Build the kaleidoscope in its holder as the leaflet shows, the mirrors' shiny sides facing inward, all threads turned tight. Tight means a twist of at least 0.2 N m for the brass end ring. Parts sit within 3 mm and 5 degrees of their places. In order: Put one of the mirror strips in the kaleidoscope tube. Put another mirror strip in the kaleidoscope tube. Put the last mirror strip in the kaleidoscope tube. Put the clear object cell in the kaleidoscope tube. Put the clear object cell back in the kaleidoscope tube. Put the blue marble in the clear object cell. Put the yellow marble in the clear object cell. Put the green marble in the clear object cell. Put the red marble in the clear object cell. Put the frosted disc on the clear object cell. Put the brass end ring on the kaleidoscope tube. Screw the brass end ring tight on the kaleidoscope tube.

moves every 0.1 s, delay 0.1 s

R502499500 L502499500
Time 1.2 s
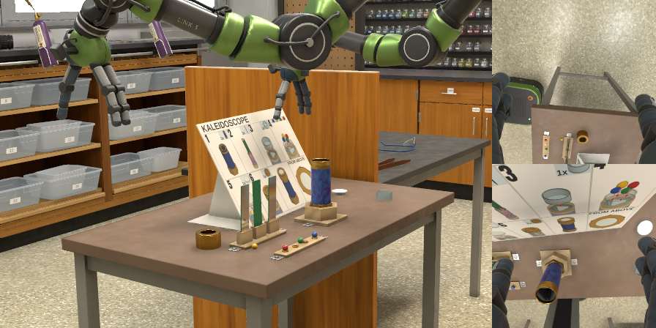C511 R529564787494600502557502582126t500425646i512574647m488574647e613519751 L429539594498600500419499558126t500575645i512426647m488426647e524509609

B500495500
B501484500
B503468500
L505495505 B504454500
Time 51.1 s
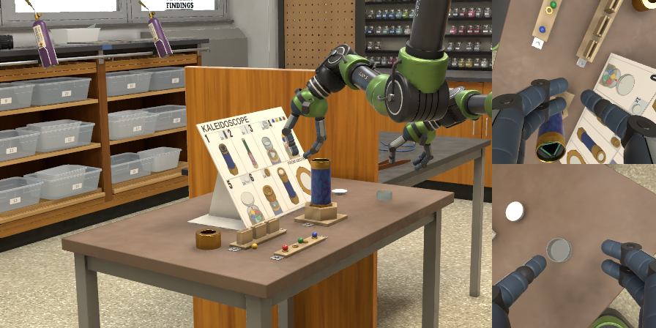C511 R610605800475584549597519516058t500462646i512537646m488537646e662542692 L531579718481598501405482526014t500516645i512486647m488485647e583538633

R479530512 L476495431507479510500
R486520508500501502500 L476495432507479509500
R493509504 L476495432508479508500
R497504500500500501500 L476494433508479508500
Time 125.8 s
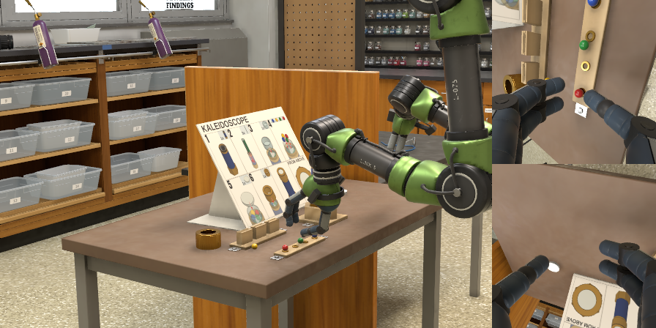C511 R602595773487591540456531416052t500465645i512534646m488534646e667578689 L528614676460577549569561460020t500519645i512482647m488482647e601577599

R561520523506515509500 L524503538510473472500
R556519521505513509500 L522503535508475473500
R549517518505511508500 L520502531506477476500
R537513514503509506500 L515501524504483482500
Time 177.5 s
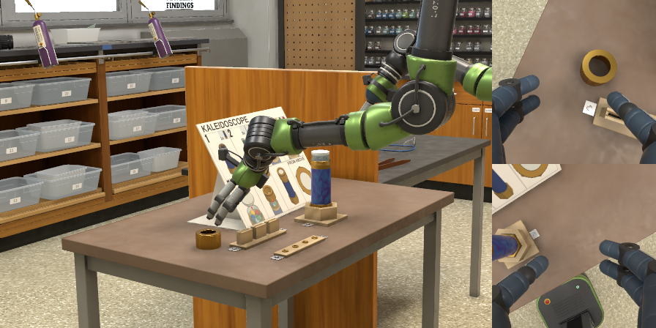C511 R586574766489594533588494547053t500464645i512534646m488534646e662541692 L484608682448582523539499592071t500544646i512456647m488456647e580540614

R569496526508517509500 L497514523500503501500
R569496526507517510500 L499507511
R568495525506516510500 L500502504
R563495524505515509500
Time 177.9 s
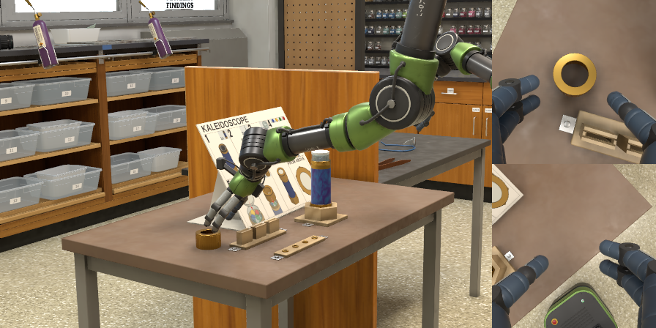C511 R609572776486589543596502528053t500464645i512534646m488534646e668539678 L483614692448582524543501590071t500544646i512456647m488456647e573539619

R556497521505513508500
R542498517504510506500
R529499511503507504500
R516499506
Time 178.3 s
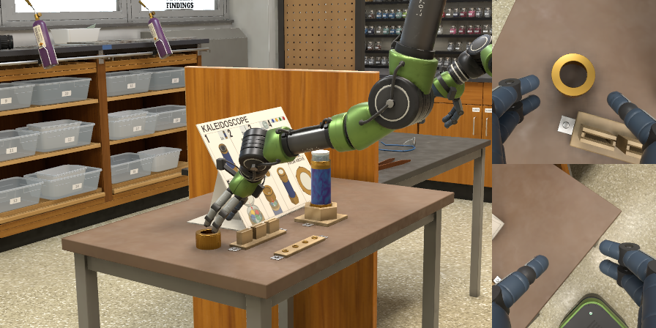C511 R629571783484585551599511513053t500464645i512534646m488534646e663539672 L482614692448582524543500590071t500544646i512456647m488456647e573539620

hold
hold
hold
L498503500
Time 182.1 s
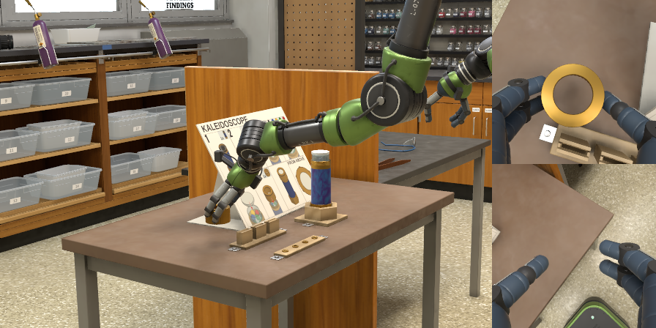C511 R633571785484584552599512510053t500464645i512534646m488534646e662539672 L483610701448582523540500592052t500534645i512465647m488465647e570538623

L552464539500494500500
L552463540500494500500
L552464540500494500500
L552463540500493500500
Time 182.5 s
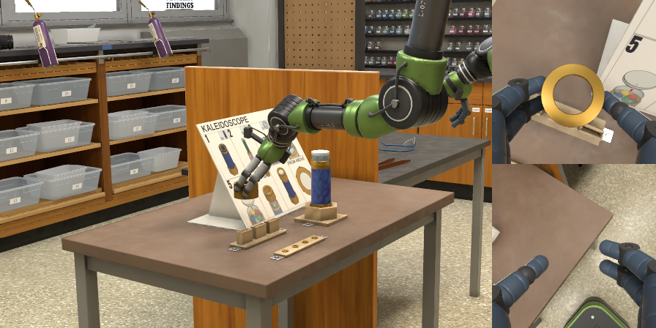C511 R633571785484584552599512510053t500464645i512534646m488534646e662539672 L501598715446582519533500594052t500534645i512465647m488465647e579539621

L553464540501493499500
L553463540501493499500
L553463540501493500500
L553464540500493500500
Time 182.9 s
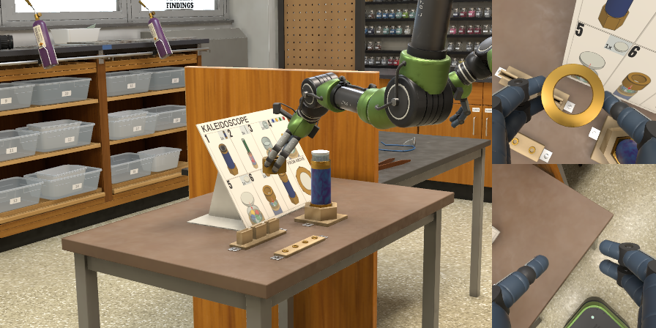C511 R633571785484584552599512510053t500464645i512534646m488534646e662539672 L519585729445582514526500597052t500534645i512465647m488465647e582539624

L552468539500494500500
L550473538500494500500
L546484534500494500500
L541493530500495500500
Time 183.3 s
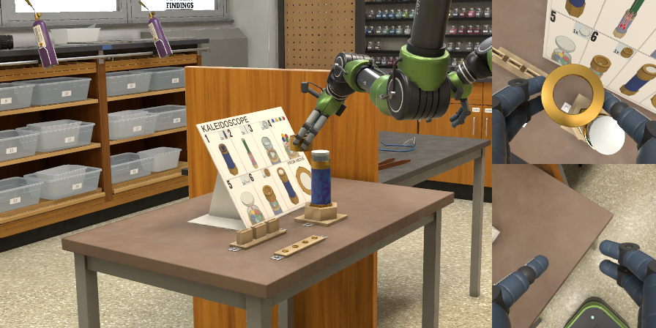C511 R633571785484584552599512510053t500464645i512534646m488534646e662539672 L536575742444582510518500598052t500534645i512465647m488465647e583537634

L531501522500496500500
L522505515
L512504507501499500500
L505502502
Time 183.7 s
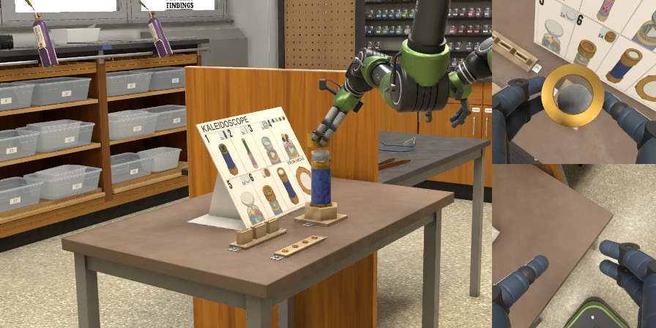C511 R633571785484584552599512510053t500464645i512534646m488534646e662539672 L547576750443582507513501599052t500534645i512465647m488465647e586535642

hold
hold
hold
hold
hold
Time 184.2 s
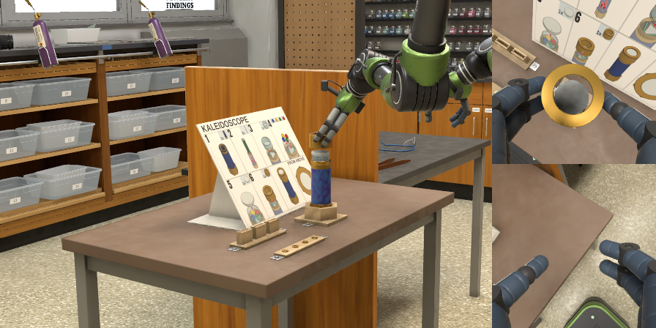C511 R633571785484584552599512510053t500464645i512534646m488534646e662539672 L547576751443582508513500599052t500534645i512465647m488465647e586534643

hold
hold
L500498498
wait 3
L500500498
L500501499
L500504499
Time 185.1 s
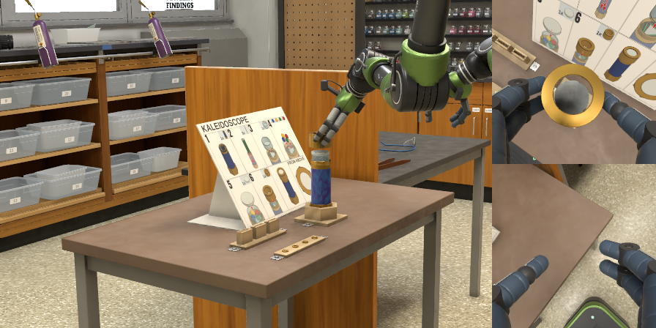C511 R633571785484584552599512510053t500464645i512534646m488534646e662539672 L547576750443582508513500599052t500534645i512465647m488465647e586534643

L500505499
L501506499
L501505499
L501506499
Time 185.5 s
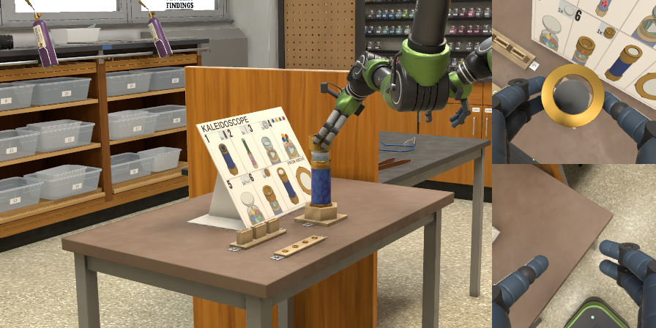C511 R633571785484584552599512510053t500464645i512534646m488534646e662539672 L547578751443582508513500599052t500534645i512465647m488465647e586534643

L500506499500499500500
L500506499
L500506499
L501506498
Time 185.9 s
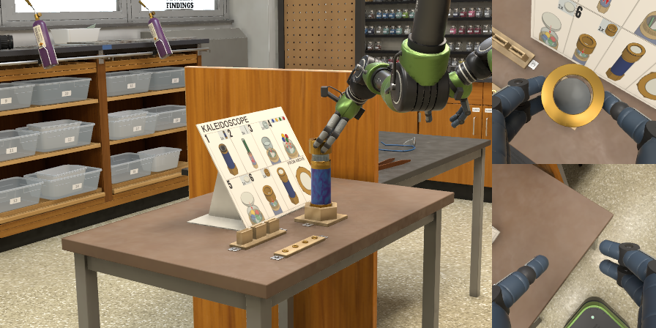C511 R633571785484584552599512510053t500464645i512534646m488534646e662539672 L547580751443582507513500599052t500534645i512465647m488465647e586534643

L501506498
L500506498
L500506499
L500506498
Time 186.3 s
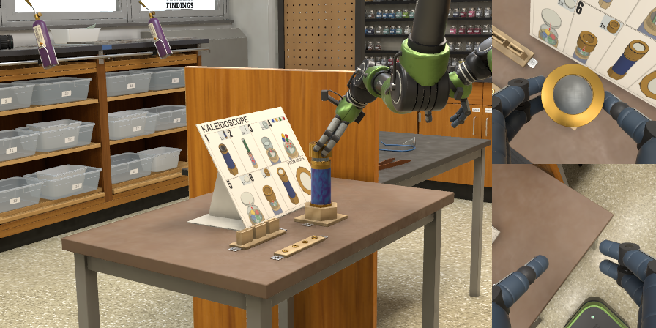C511 R633571785484584552599512510053t500464645i512534646m488534646e662539672 L547582751443582507513500599052t500534645i512465647m488465647e586534643

L500506499
L500506499
L500506499
L500505498
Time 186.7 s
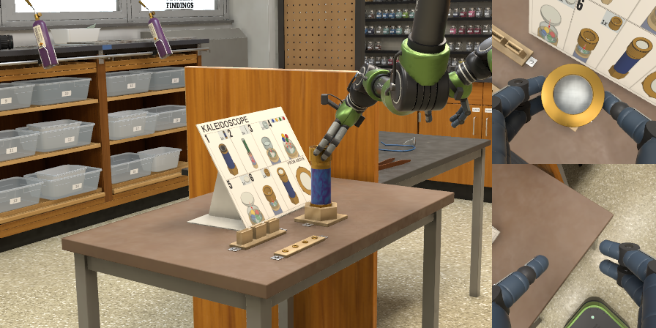C511 R633571785484584552599512510053t500464645i512534646m488534646e662539672 L547585751443582507513500599052t500534645i512465647m488465647e586534643

L500503498
hold
L500499499
hold
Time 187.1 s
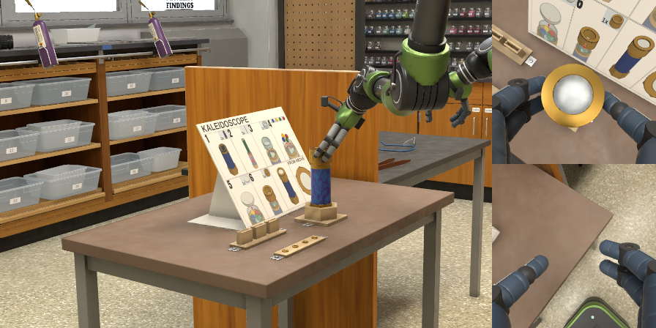C511 R633571785484584552599512510053t500464645i512534646m488534646e662539672 L547586751443582507513500599052t500534645i512465647m488465647e586534643

hold
hold
hold
hold
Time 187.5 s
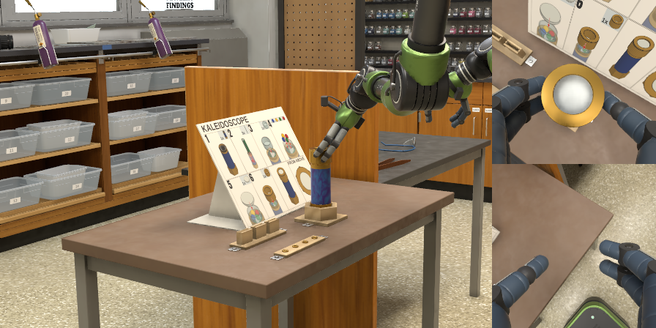C511 R633571785484584552599512510053t500464645i512534646m488534646e662539672 L547586751443582507513500599052t500534645i512465647m488465647e586534644

L500499498500506500500
L500500497500514500500
L500500495500525500500
L500500495500534500500
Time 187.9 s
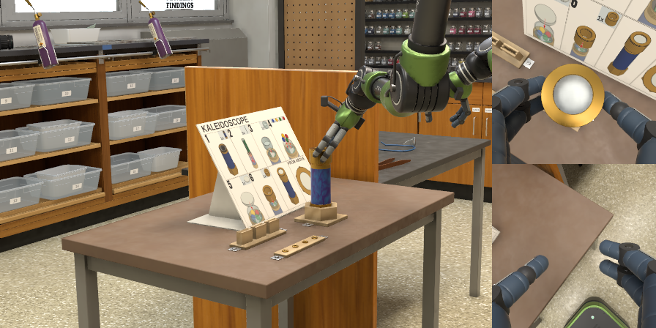C511 R633571785484584552599512510053t500464645i512534646m488534646e662539672 L547586751444582512522501598052t500534645i512465647m488465647e586535642

L499500494500541499500
L498500495501545499500
L498500495501547499500
L498500496501548500500
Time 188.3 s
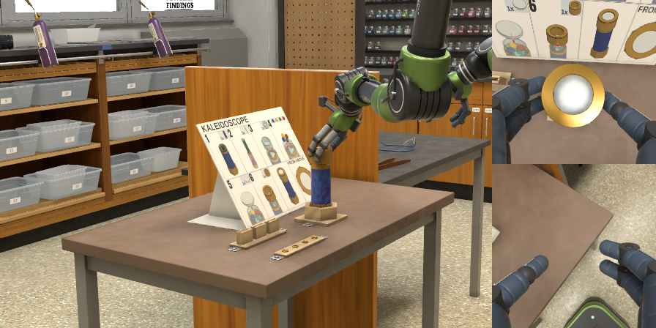C511 R633571785484584552599512510053t500464645i512534646m488534646e662539672 L547586750456582536564501577052t500534645i512465647m488466647e584537633

L498500497501548500500
L497500497501548500500
L497499497500548499500
L497500498499548499500
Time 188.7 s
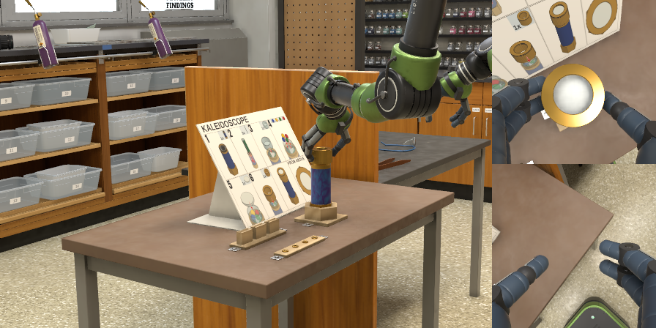C511 R633571785484584552599512510053t500464645i512534646m488534646e662539672 L547586749482581555595500531052t500534645i512465647m488465647e578537634

L497500498499546499500
L497500499499543500500
L497499498499535500500
L499499499499526500500t500488498i500511498m500511498
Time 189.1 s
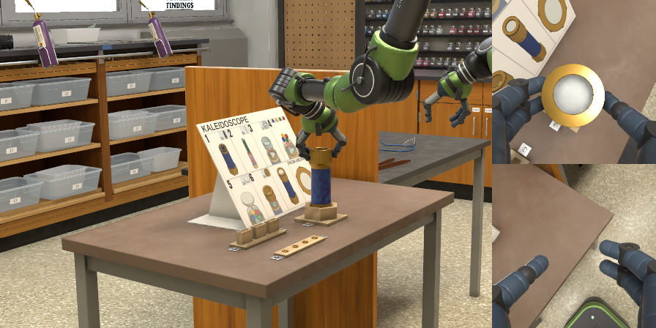C511 R633571785484584552599512510053t500464645i512534646m488534646e662539672 L546586749512581557598501478052t500534645i512465647m488465646e568530646

L500499498499515499500t500496500i500504500m500504500
Lt500501500i500499500m500499500
L501499498499502500500t500502500i500498500m500498500
Lt500502500i500498500m500498500
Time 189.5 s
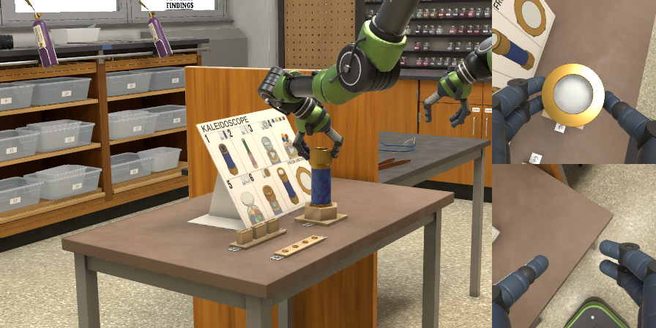C511 R633571785484584552599512510053t500464645i512534646m488534646e662539672 L546586749523581553592500461055t500535645i512463647m488464647e562525653

hold
L501500499499499501500t500504500i500496500m500496500
L501500500496493502500t500504500
L502500501492485505500t500504500m500497500
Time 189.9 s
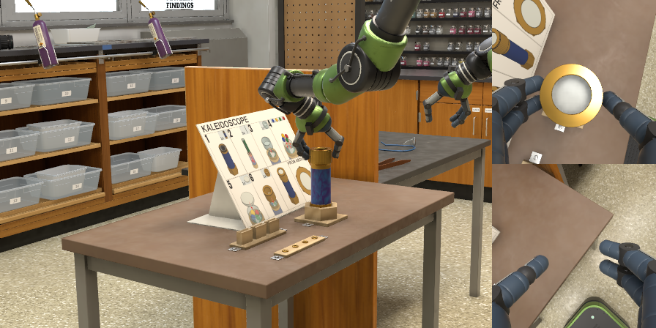C511 R633571785484584552599512510053t500464645i512534646m488534646e662539672 L546586749522582552592500462060t500538645i512461647m488461647e562525654

L503499502484472508500i500499500m500499500
L504499502475460510500i500501500
L504498504468451509500i500501500
L503499505465446506500
